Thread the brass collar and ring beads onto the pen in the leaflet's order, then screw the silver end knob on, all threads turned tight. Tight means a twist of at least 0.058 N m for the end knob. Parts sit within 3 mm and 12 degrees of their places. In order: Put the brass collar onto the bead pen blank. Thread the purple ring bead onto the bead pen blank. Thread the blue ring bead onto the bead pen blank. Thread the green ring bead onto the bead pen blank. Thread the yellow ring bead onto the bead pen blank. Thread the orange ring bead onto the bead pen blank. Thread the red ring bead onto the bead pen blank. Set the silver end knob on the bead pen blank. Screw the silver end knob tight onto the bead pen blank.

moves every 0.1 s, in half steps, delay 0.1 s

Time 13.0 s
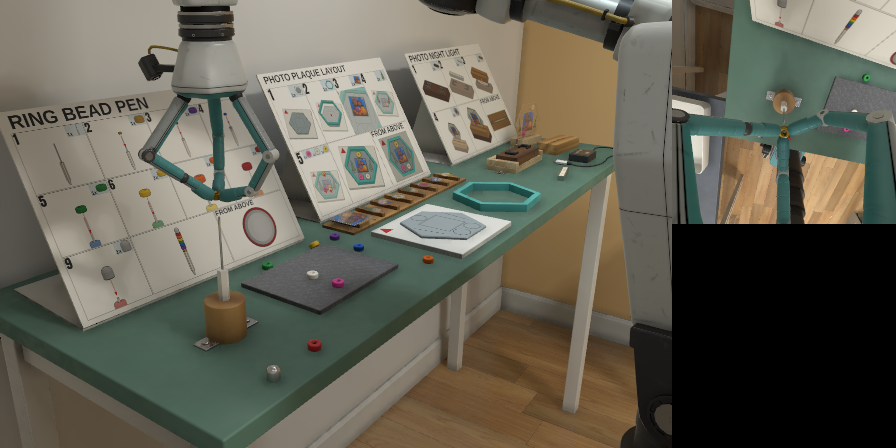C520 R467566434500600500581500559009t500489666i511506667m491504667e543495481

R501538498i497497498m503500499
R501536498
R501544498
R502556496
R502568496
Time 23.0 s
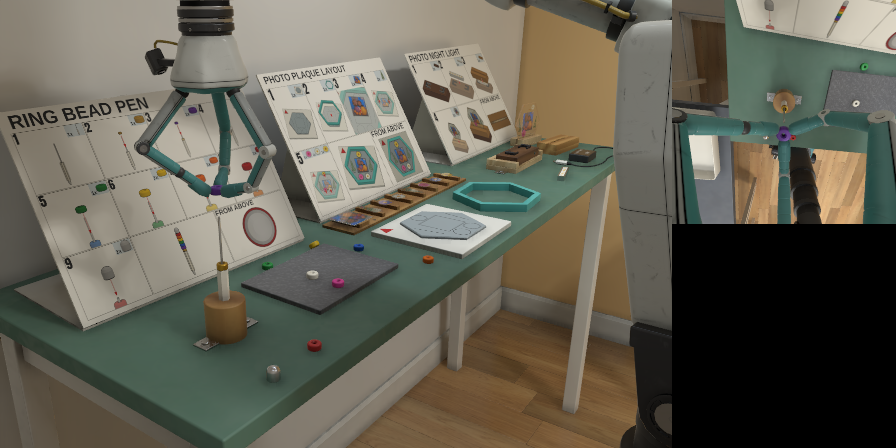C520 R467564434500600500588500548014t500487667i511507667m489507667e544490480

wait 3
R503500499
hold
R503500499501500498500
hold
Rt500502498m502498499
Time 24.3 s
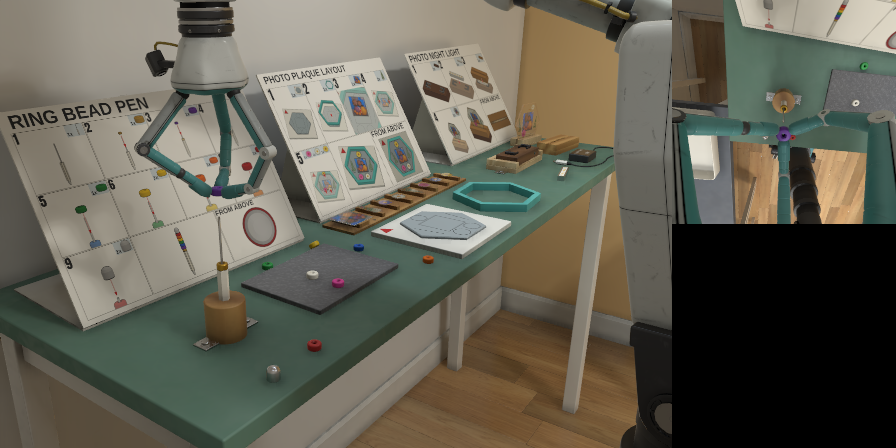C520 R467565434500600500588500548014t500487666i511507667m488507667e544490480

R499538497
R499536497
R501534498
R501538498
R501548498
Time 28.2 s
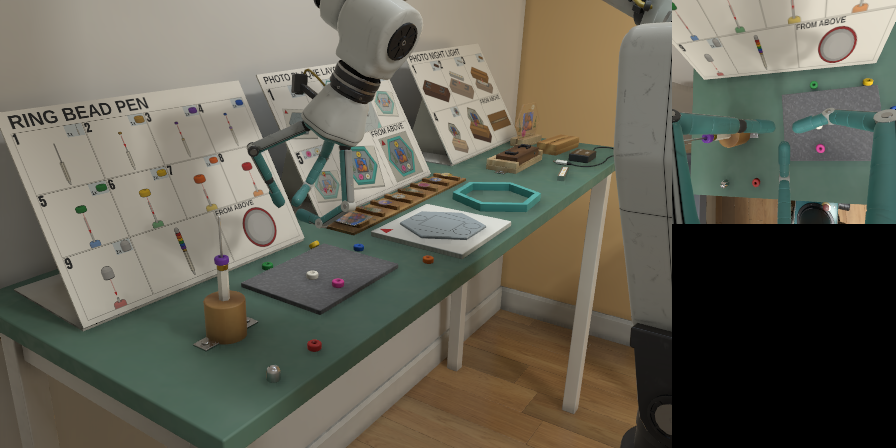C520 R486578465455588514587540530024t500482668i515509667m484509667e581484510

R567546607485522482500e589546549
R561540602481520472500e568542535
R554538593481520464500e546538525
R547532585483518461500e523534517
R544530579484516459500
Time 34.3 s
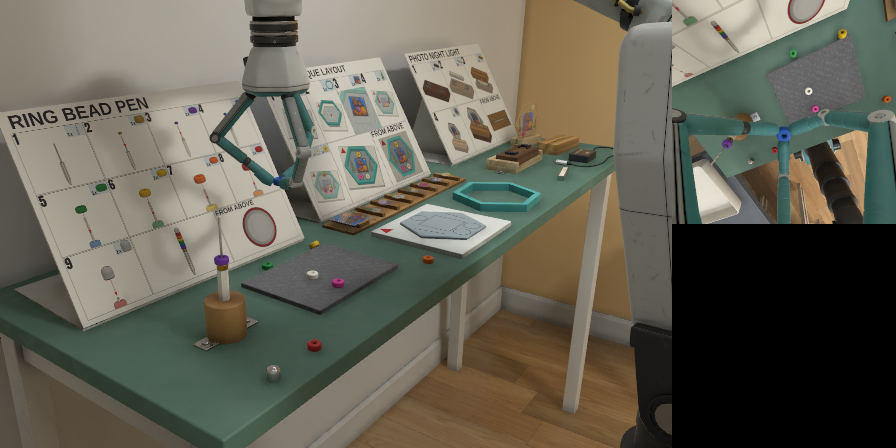C520 R482568458500600500600500498014t500487666i512506667m488506667e561484497

R433482390
R441488404
R456494426
R471496450
R484498471
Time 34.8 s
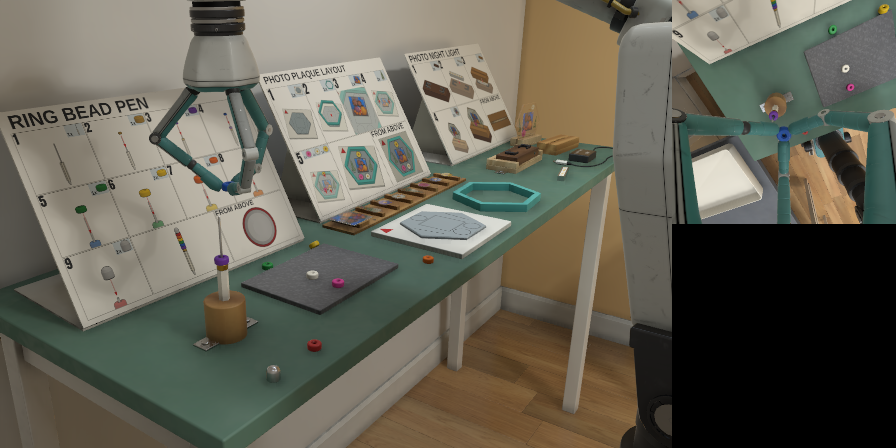C520 R469564437501600500600499498014t500487666i512506667m488506667e547485480

hold
hold
hold
hold
R501510498
R500522500
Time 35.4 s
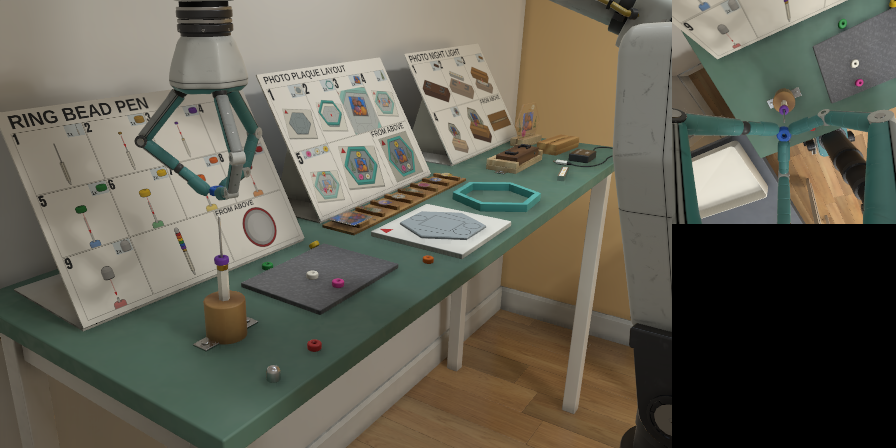C520 R467564434500600500600500498014t500487666i512506667m488506667e545485477

R500536500
R500540500
R501540498
R501540498
R502552496
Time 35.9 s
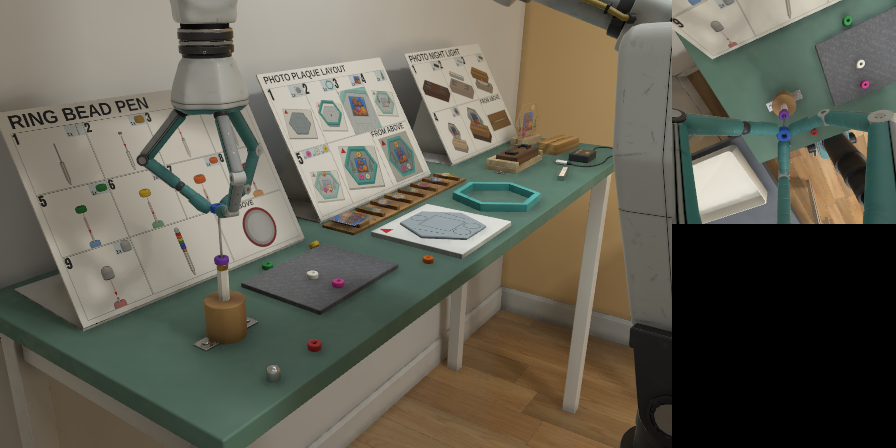C520 R467570434500600500600500498014t500487666i512506667m488506667e544488478

R501564498
R499562497
R499550497i498499500m502498499
R502530496t500501500i499500500m501499500
Rt500499500i501500500m499500500
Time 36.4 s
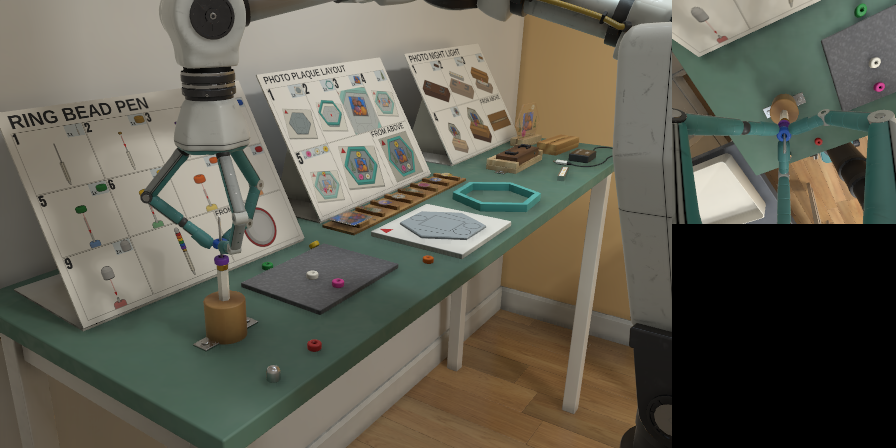C520 R467582434500600500600500498014t500487666i512506667m488506667e542494479

Rt500498500i501501500m499501500
Rt500498500i502501500m498501500
Rt500497500i502501500m498502500
Rt500494500i505503500m495503500
Ri505503500
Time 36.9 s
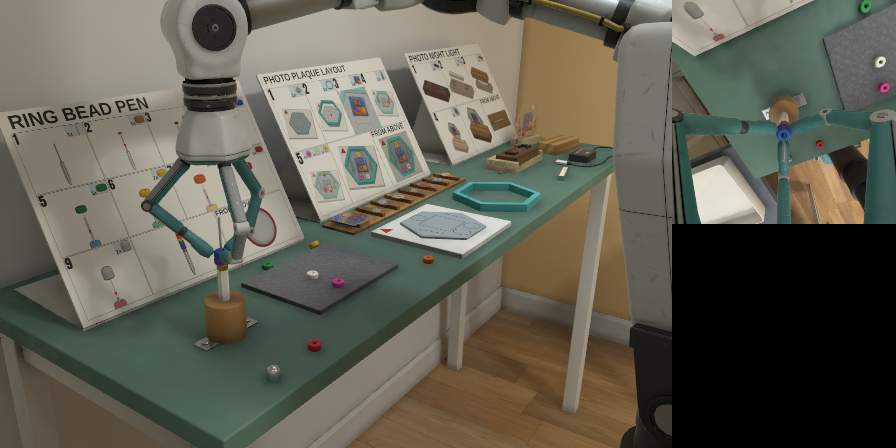C520 R467584434500600500600500498019t500484667i514508667m486508668e542495479

Rt500497501
Rt500499501m498501500
Rm499501500
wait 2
R499490497
R499478497
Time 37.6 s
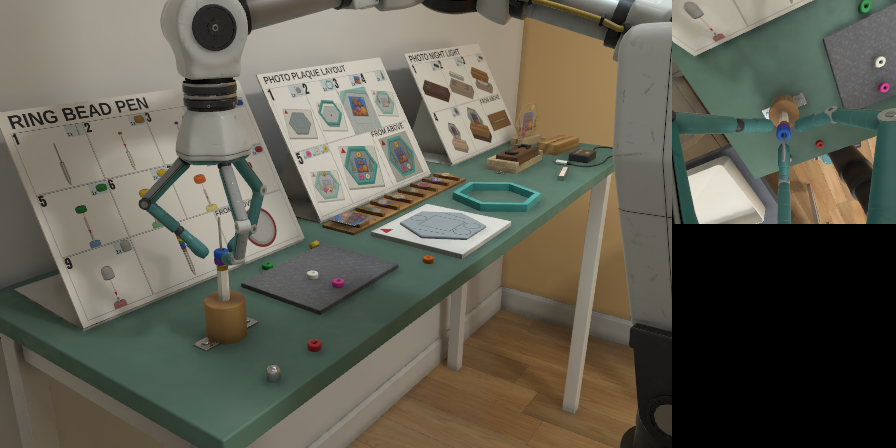C520 R467584434500600500600500498030t500479668i519510668m481511668e542495479

R499456497
R501436498
R501422498
R501418498e510460490
R499432497
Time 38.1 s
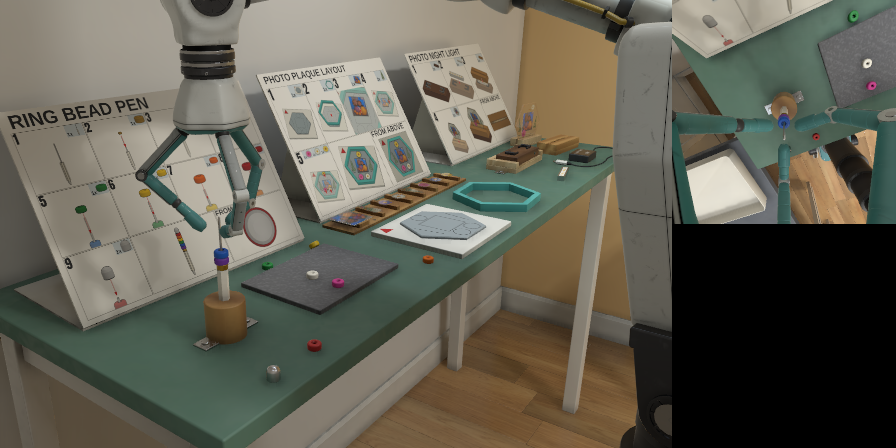C520 R467573434500600500600500498030t500479668i519510668m481511668e544491479

R501450498
R502472496
R501484498
hold
hold
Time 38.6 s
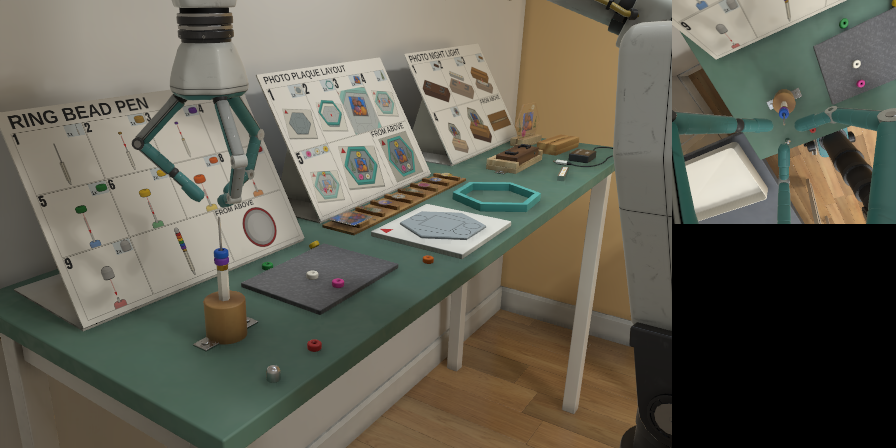C520 R467565434500600500600500498030t500479668i519510668m481511668e545485478

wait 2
Rt500497504i502502504m498501504
Rt500480518i515509518m485509518
Rt500454530i539523530m461522530
Rt500438526i549528527m452528527
Rt500450512i541524513m459524513
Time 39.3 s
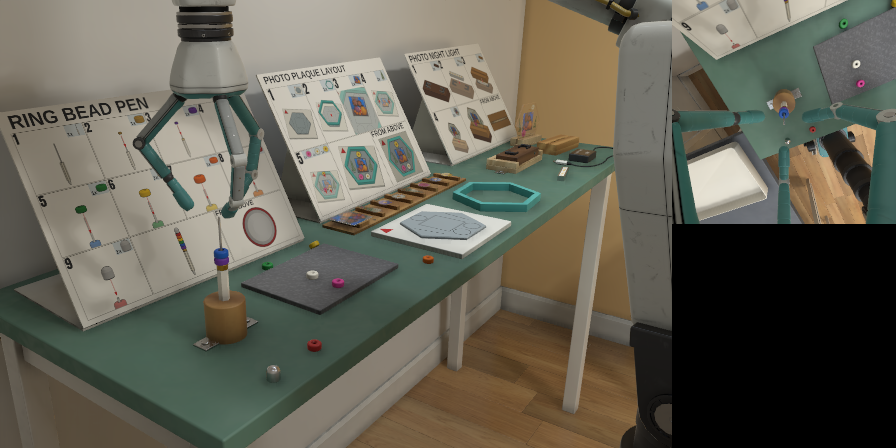C520 R467565434500600500600500498072t500456688i536521687m464521687e545485477

Ri526515502m474515502
Rt500490499i513508499m486508499
hold
Ri502501500m498501500
R501498503501502503500t500507500i494496500m506496500
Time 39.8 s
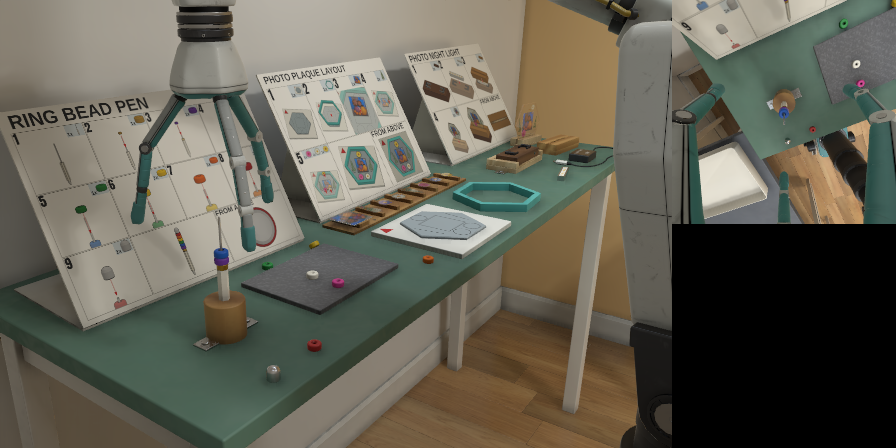C520 R467565434500600500600500498175t500403699i583549699m416548700e545485478

R505498512502504505500t500513500i490494500m511494500
R509498525501508510500t500512500i490494500m510494500
R511500538503512515500t500512500i491495500m509495500
R512500548503514520500t500512500i490494500m510494500
R514500553504514523500t500512500i490494500m509495500
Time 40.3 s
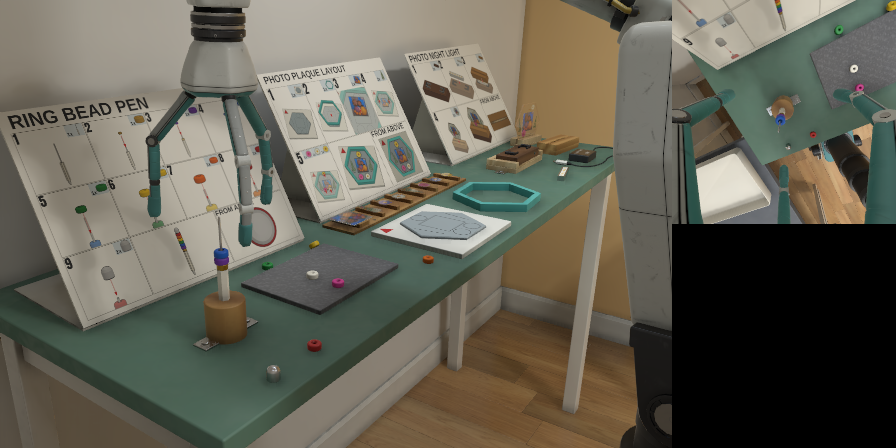C520 R468565439494600501600506493148t500420700i570541700m430541700e548484481

R516502554504516523500t500512500i490494500m509495500
R514504553504516523500t500512500i490494500m510494500
R514506553502516522500t500512500i490494500m510494500
R512508552500516521500t500512500i490494500m510494500
R512510552500516521500t500512500i490494500m510494500
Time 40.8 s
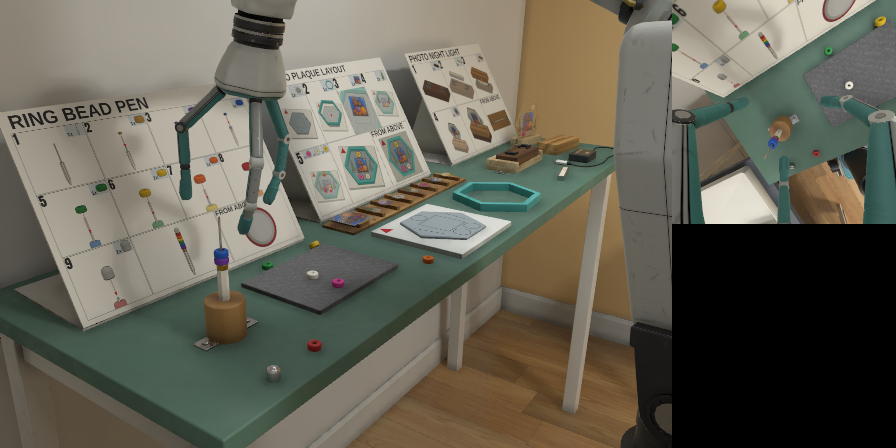C520 R469566450479598504596522483110t500440700i554531700m446531700e559480492

R512514552499516518500t500512500i490494500m510494500
R512516550499518515500t500512500i490494500m510494500
R512518550497518510500t500512500i490494500m510494500
R510520549494518506500t500512500i490494500m510494500
R507522549495518502500t500512500i489494500m511494500
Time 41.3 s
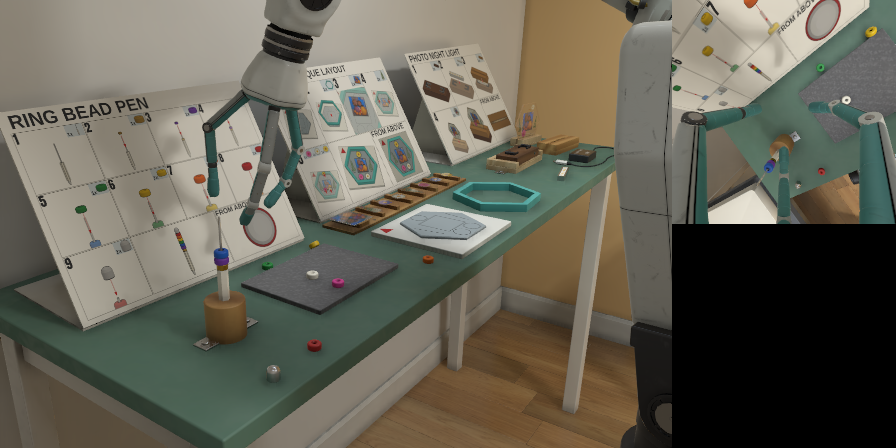C520 R471569461469595506590532471073t500460700i538522700m461522700e568480500

R505526549493518496500t500512500i489494500m511494500
R504528548493520492500t500512500i489494500m511494500
R505530546492520486500t500512500i489494500m511494500
R504532543493518484500t500505500i489494500m511494500
R504534543493518480500t500504500i495497500m505497500
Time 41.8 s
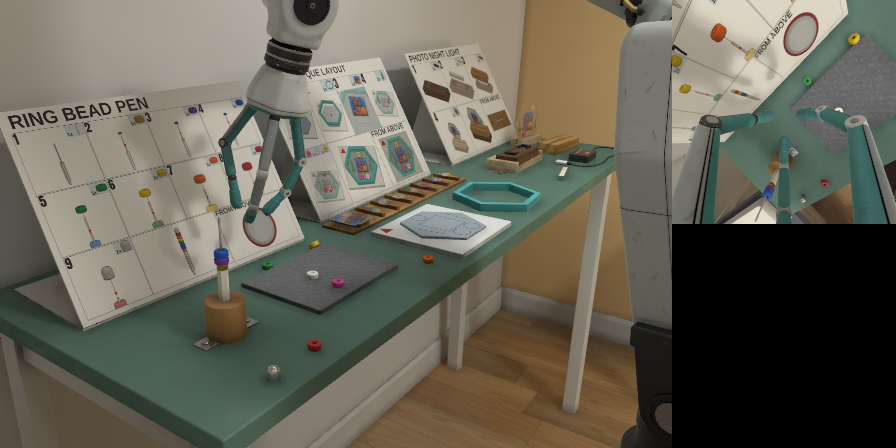C520 R472575472474596505587526458034t500479700i521512700m478513700e570485504

R502534542493518480500t500502500i496498500m505497500
R502534542492518477500t500506499i495497498m505497498e473532495
R503536540493518476500t500501500i498499500m502499500
R501536539493518476500
R500540534495518477500
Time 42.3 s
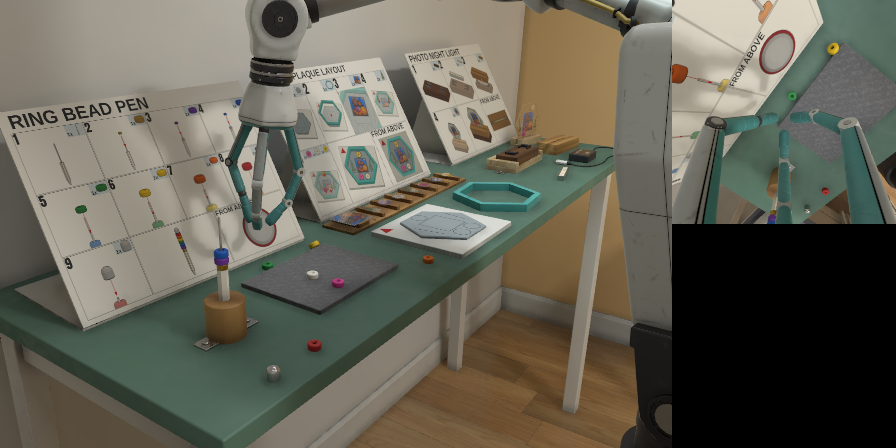C520 R474583481489599502584510446021t500484699i514508699m485509699e566491504

R500544530497516480500
R501550523498510487500
R503548515
R504542509
R503530504
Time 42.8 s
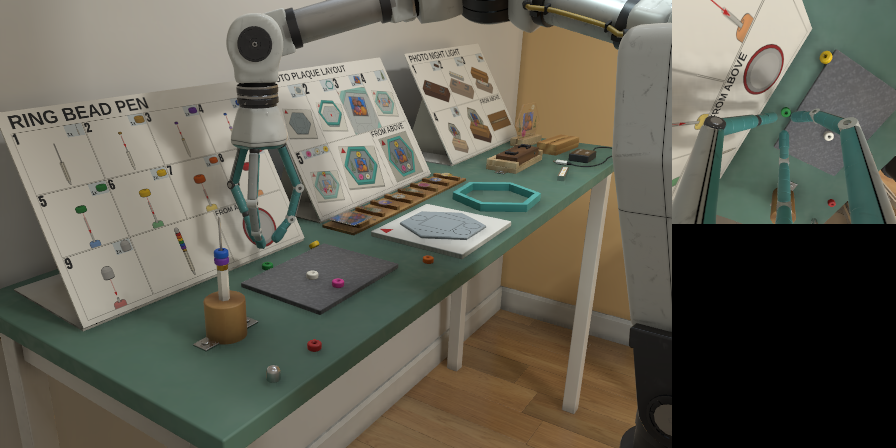C520 R474593486500600499579499439023t500482700i515509700m484509700e560499502

R500516500
hold
hold
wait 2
R502506496
R502514496
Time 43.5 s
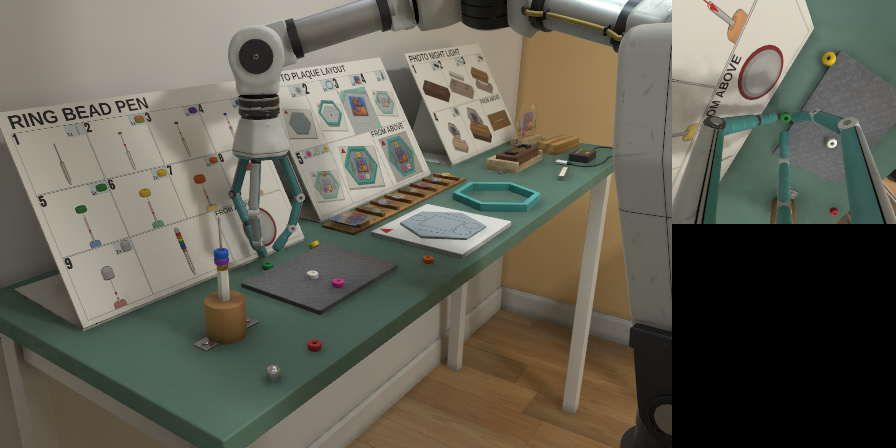C520 R474596487500600500579500439023t500482700i515509700m484509700e560501502

R502524496
R501526498
R499524497
R499520497
hold
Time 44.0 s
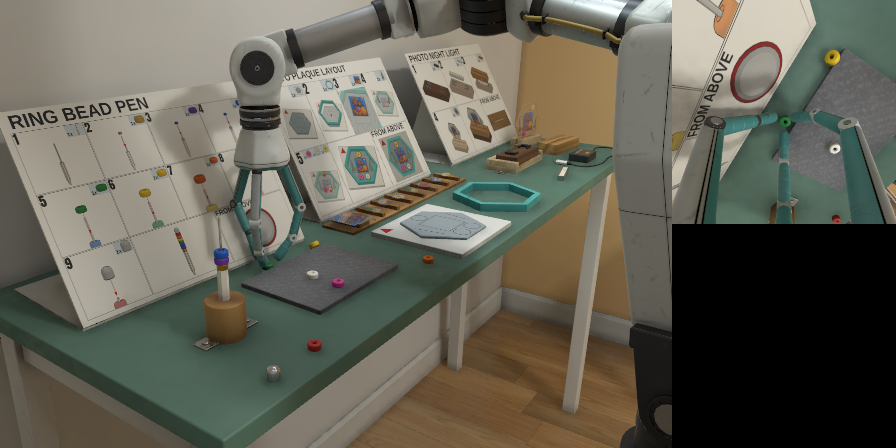C520 R475600487500600500579500439023t500482700i515509700m484509700e559503503

hold
hold
R502500496i499499500m501499500
Rt500505499i494496498m506496498
Rt500501500i499499500m502499500
R498500499
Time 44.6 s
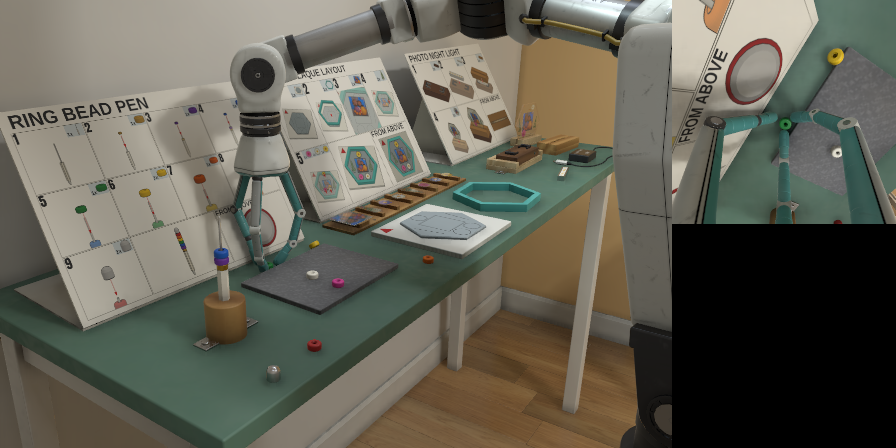C520 R475602486500600500579500439020t500483699i514508699m486508699e559504503

R497500501m498501501
R496504500
R498506499
hold
hold
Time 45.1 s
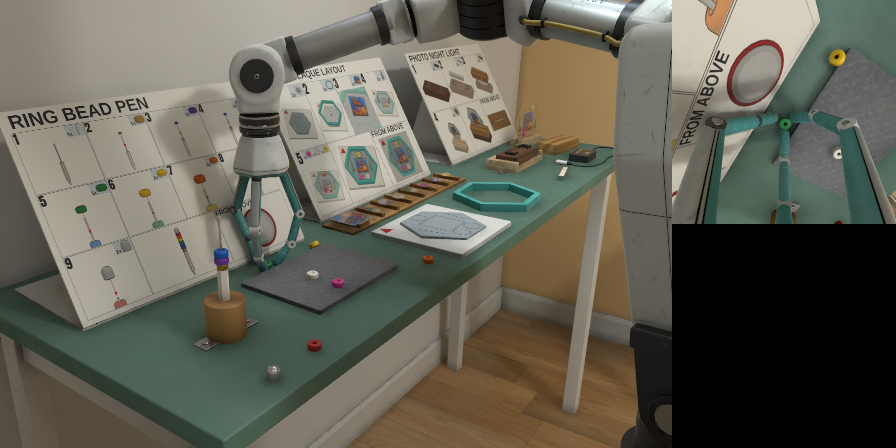C520 R474602487500600500579500439020t500484699i514508699m486508699e559505503

Rt500505500i496497500m504497500
hold
Rt500505500
Rt500502499i498499499m502498499
Rt500505498i493496497m507495497
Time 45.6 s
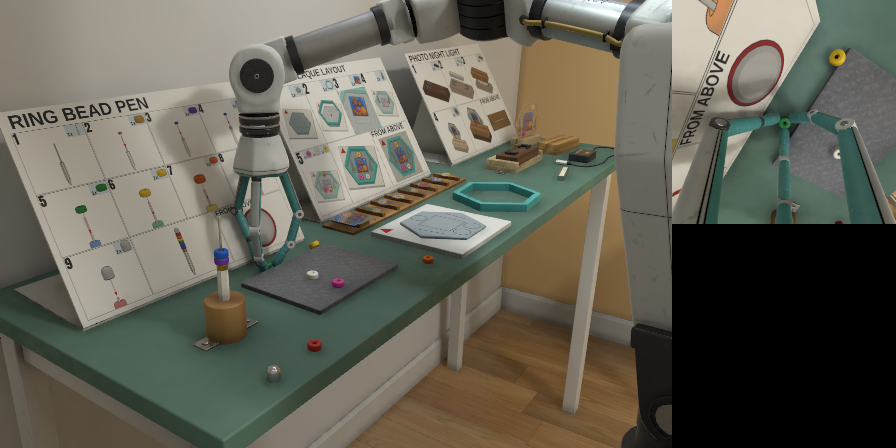C520 R474602487500600500579500439015t500487700i513507700m488507700e559505503

hold
Ri493496498m507496498
hold
hold
R500496496
R499482493
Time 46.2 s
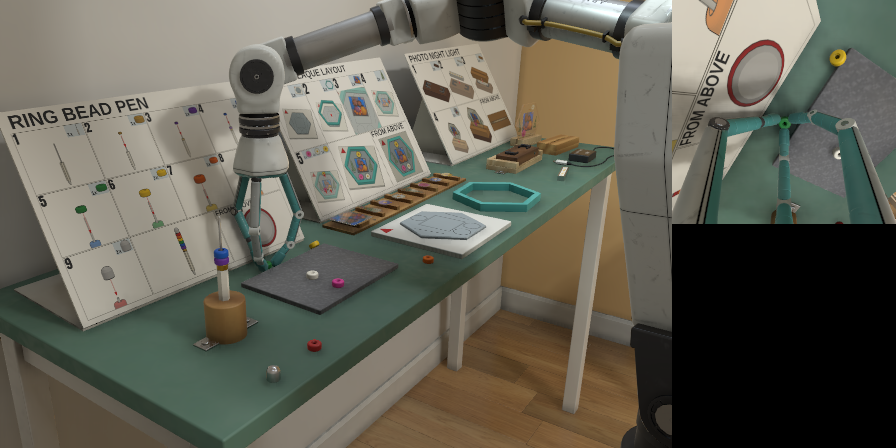C520 R474602487500600500579500439013t500488699i512507699m489507699e559505503

R497460480500502500500
R494436465500504500500
R493414446500508500500
R492400432500510500500
R490392422500512500500
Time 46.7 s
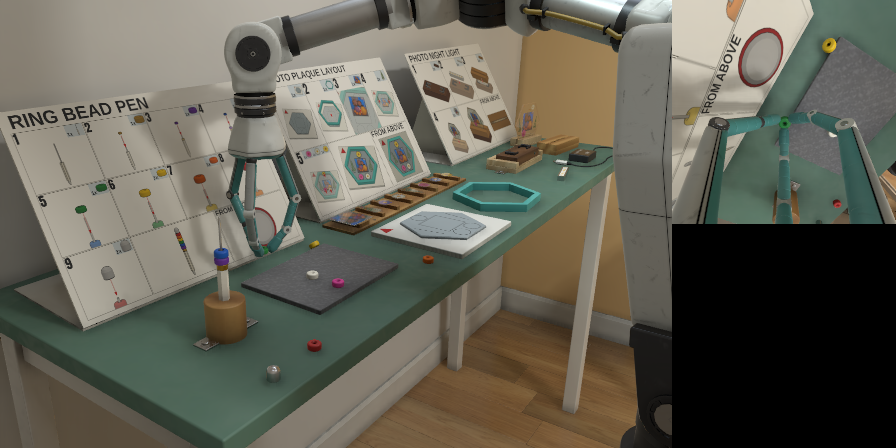C520 R473592481500600500578500437013t500488699i512507699m489506699e559500501

R489388416500512500500e484438459
R488390414501512498500e483434452
R487392411501514498500e479440447
R486398401500514500500
R485408394500514500500
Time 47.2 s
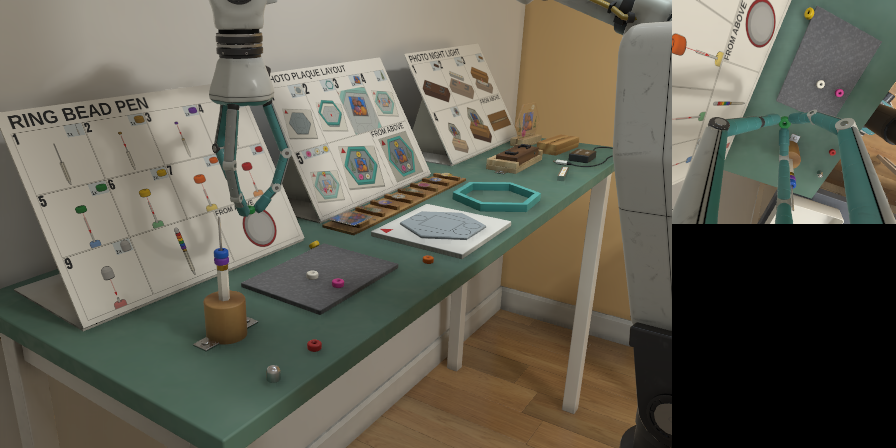C520 R471571465500600500572500430013t500488699i512507699m489506699e556487493

R485422387500514500500i493495498m507498498
R484436379500514500500
R484456384500514500500
R486472397498514499500
R489486421
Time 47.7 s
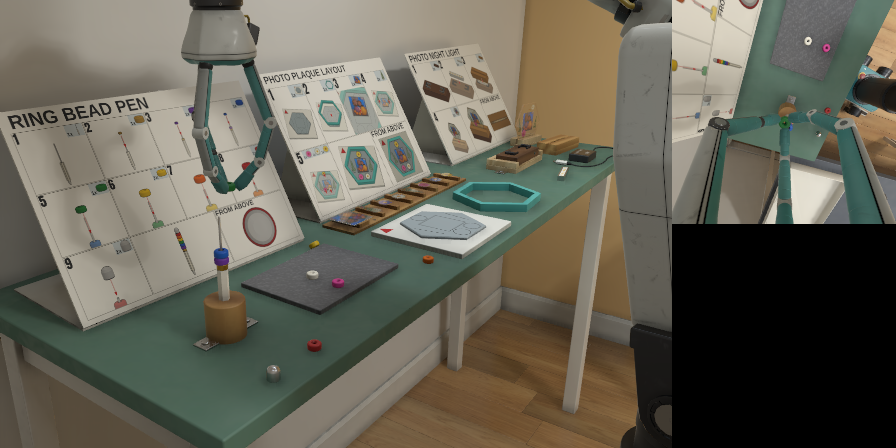C520 R468557443500600500565500424013t500488699i512506700m489507699e550479480

R492494443498508499500
R495496468500504500500i492497497m506496498
R498498483
hold
hold
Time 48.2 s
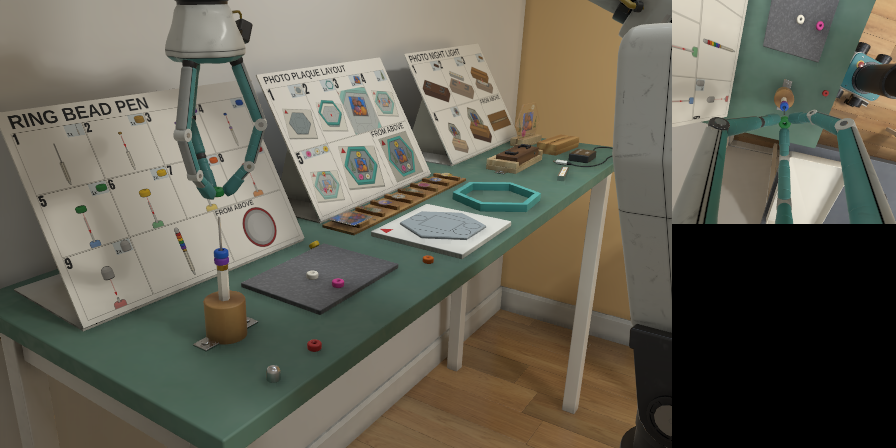C520 R467556434500600500561500421013t500488699i512507699m489507699e547478474

hold
R501508498
R502520501
R502532501
R502538501
R501538498
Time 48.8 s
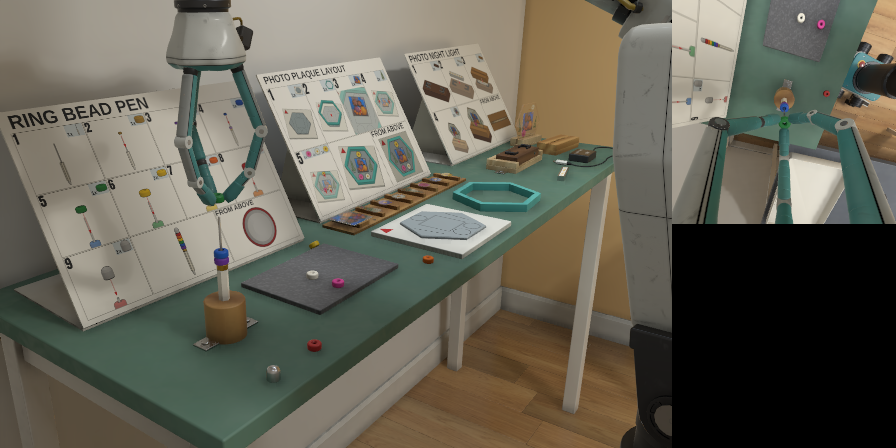C520 R467559434500600500561500421013t500488699i512507699m489507699e547479474

R501536498
R499544497
R501552498
R501552498
R502542496t500503499i495497498m505498498
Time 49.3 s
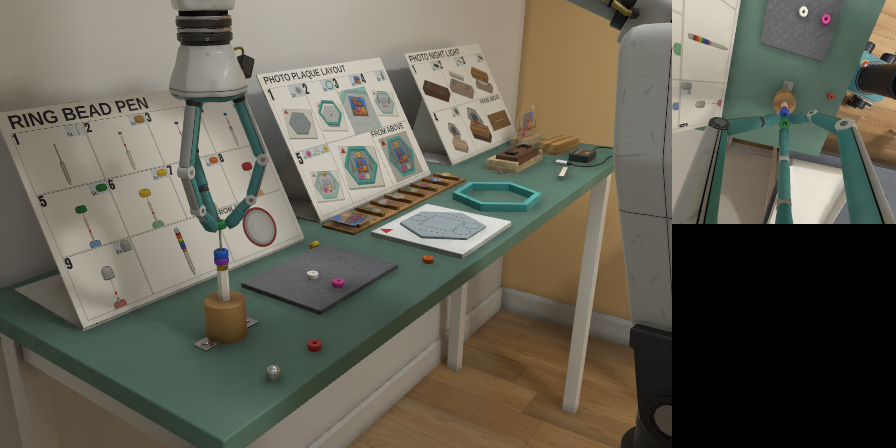C520 R467568434500600500561500421013t500488699i512507699m489507699e545483476

R502526496t500501500i498499500m502499500
Rt500499500i501500500m499500500
Rt500499500i501501500m499501500
Rt500498500i502501500m498501500
Rt500497500i502501500m498501500
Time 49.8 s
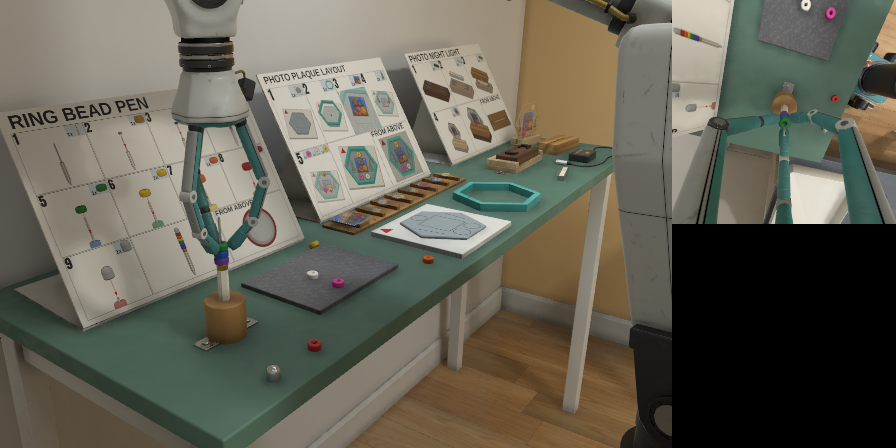C520 R467573434500600500561500421016t500486699i513508700m488507700e544485476

Rt500494500i505503500m495503500
Rt500494500m495503500
hold
hold
Rt500499500
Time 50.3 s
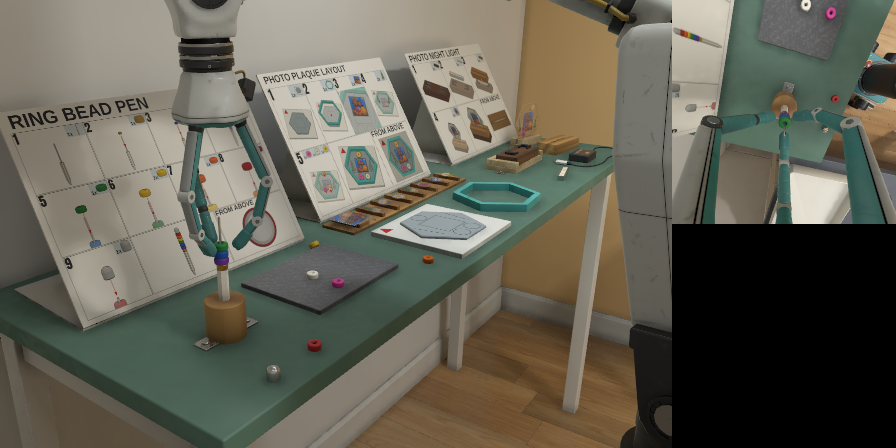C520 R467573434500600500561500421030t500479699i518511700m482511700e544485476

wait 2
R501488498
R501472498
R499444497
R502424501501500503500t500497500i503501500m497501500
R514420521504502509500t500492500i508504500m493504500
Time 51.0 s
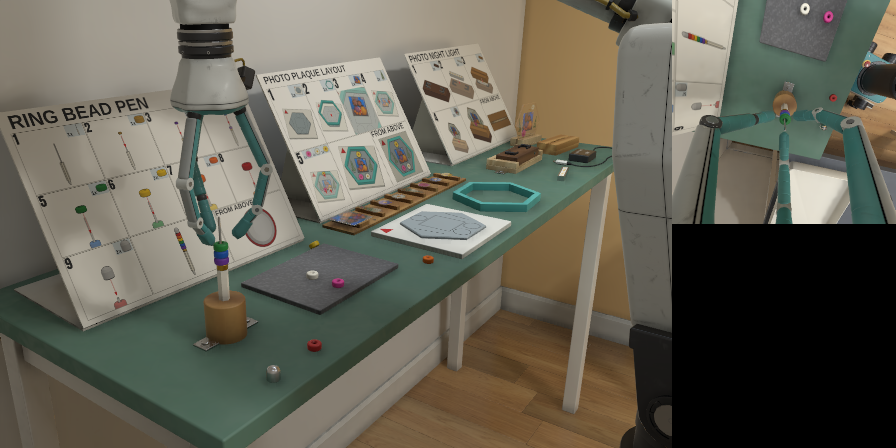C520 R467568434500600500561500421030t500478699i518511700m482511700e545484476

R525430546507506520500t500488500i511506500m489506500e566436538
R537454570510510531500e588434560
R545474584513510539500e604440573
R550492591514512542500e613448576
R553500595514512544500e617458573
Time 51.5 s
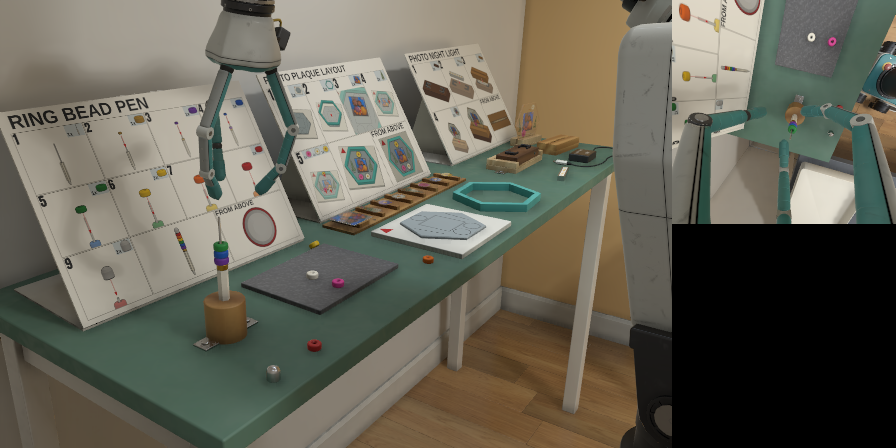C520 R471558446482598506556515418055t500466699i530517700m470517700e558472484

R553508602513514543500e622464569
R557518609510514540500
R556530615505514528500
R552542617501516514500
R547554617496518498500
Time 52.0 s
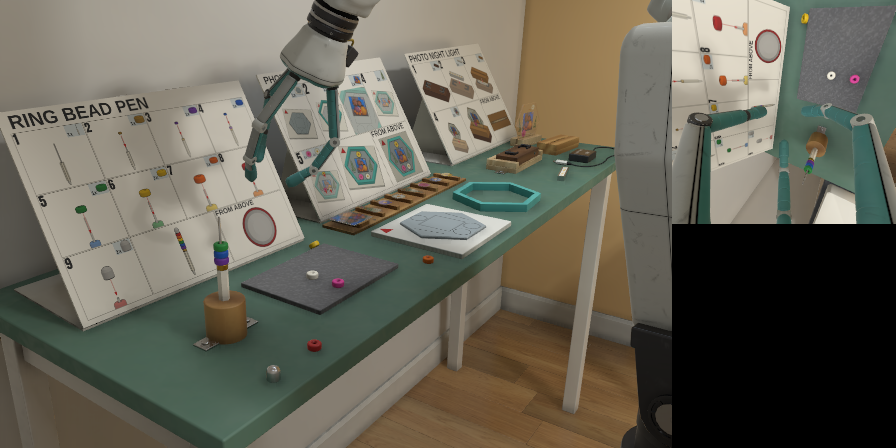C520 R480560469458589516541534415056t500466699i530517700m470517700e581465498

R541564616494518483500
R537568607490516469500
R531568597487516461500
R525564587487514457500
R521560578487514454500
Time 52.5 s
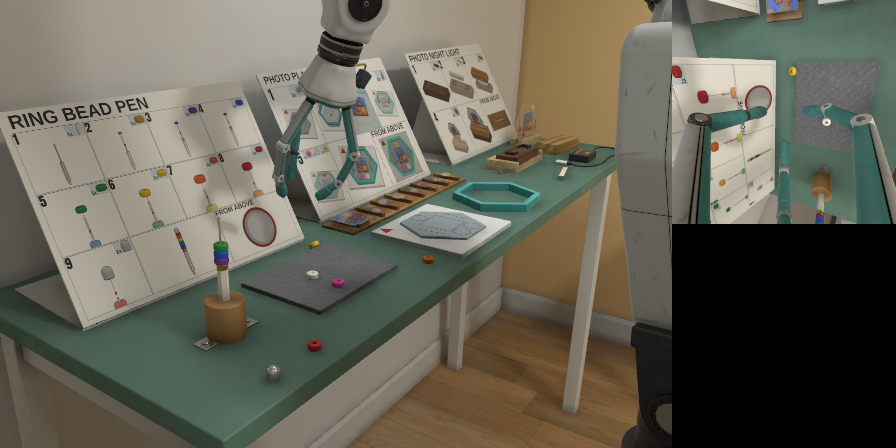C520 R489574492474595514535523409056t500466699i530517700m470517700e588475508

R520558572488512455500
R518560567487512457500
R517566557491510466500e443556496
R513570543494506474500
R509562525499504486500
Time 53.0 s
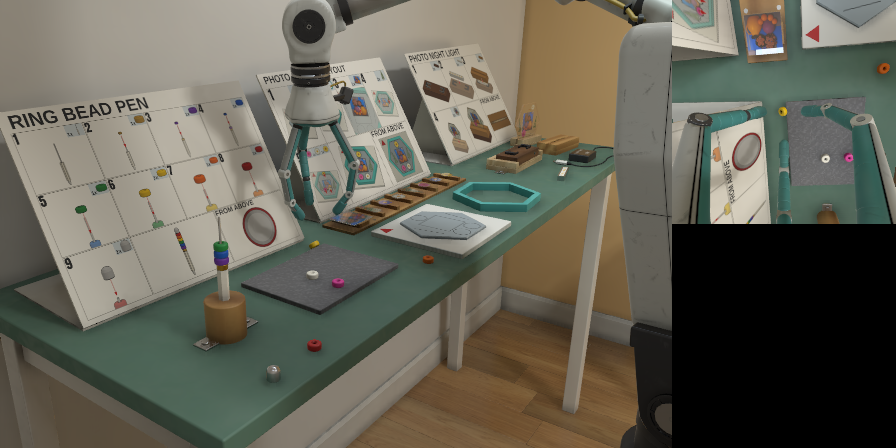C520 R494587506504600507531505405056t500466699i530517700m470517700e578487510

R507548513
R503528504
hold
hold
hold
